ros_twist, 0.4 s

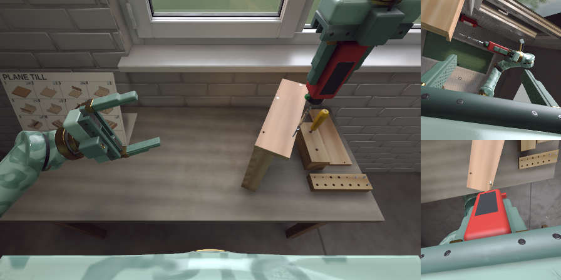R 392 -205 492, 0 -1 -100, 4 -100 1, 42. L 360 133 405, 25 -96 12, 14 16 98, 110. Base. Head 0 55. Camera 109 0 703, 57 0 -82, 0 -100 0

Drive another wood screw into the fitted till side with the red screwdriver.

right_twist: {linear: {x: 0.066, y: 0.127, z: 0.000}, angular: {x: 0.00, y: 0.00, z: 0.00}}
right_gripper: {position: 0.031}
left_twist: {linear: {x: 0.000, y: 0.001, z: 0.000}, angular: {x: 0.00, y: 0.00, z: 0.00}}
left_gripper: {position: 0.110}
cmd_vel: {linear: {x: 0.000, y: 0.000}, angular: {z: 0.000}}
head: {pan: 0.00, tilt: 0.00}
